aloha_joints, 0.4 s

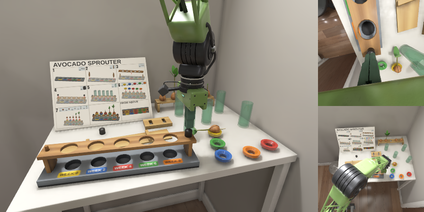R joints 16 41 103 0 37 46, 826 -226 108, 0 0 -100, 89 46 0, 0. Torso joints 680. Base. Camera 323 -252 402, 89 21 -40, 23 -97 -1
[0.288, 0.713, 1.790, 0.003, 0.638, 0.801, 0.00, 0.680, 0.000, 0.000, 0.000]

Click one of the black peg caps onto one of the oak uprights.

[0.287, 0.702, 1.787, 0.002, 0.649, 0.802, 0.40, 0.680, 0.000, 0.000, 0.000]
